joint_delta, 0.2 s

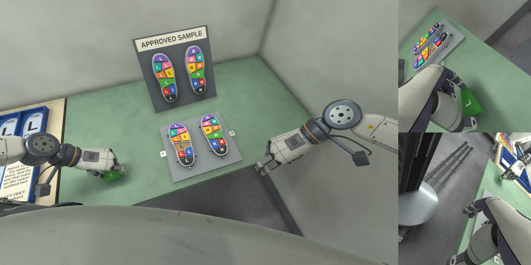R joints 66 62 -84 116 -70 68 104, 365 -188 107, 0 1 -100, -49 87 1, 86, tips 15 -4 124, 24 98 126, 6 98 126, -10 40 66, -22 39 60. L joints 7 99 -59 123 129 -21 -89, 273 346 30, 0 0 -100, -34 94 0, 35, tips 15 -12 124, 16 -81 125, 7 -43 70, -10 -40 62, -21 -40 56. Torso joints 728. Base. Head 10 57. Camera 119 12 625, 53 9 -84, 17 -99 0

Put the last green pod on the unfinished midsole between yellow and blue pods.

R500500500499500500500501t500500500i500500500m500501500r500500500l500500500 L500528533534481494558485t500487499i501513499m500500497r500500497l500500498 B500500500
